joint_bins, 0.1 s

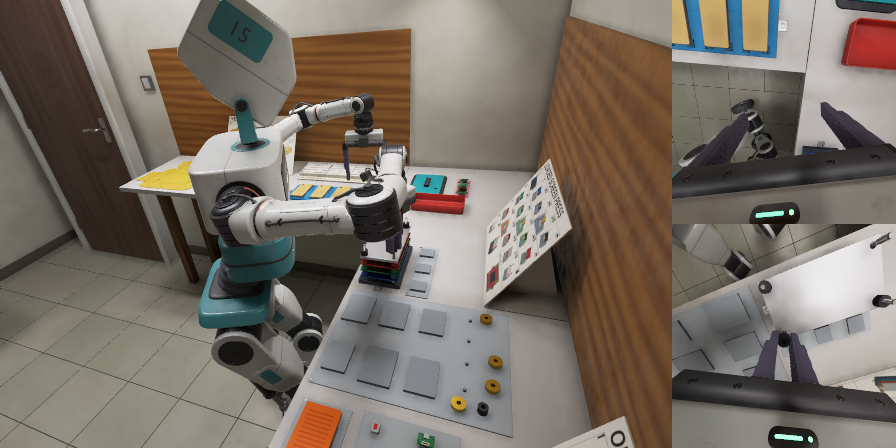R joints 103 32 -97 108 -80 87 -50, 415 -103 937, 0 0 -100, 82 58 0, 19. L joints 94 65 -79 111 97 -103 -55, 410 309 980, 0 0 -100, 97 -22 0, 122. Torso joints 327. Base. Camera 226 -939 1516, 4 86 -50, 99 -10 -9

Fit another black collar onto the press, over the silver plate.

127 128 127 128 127 127 128 16 128 128 128 128 128 128 128 242 128 128 128 128
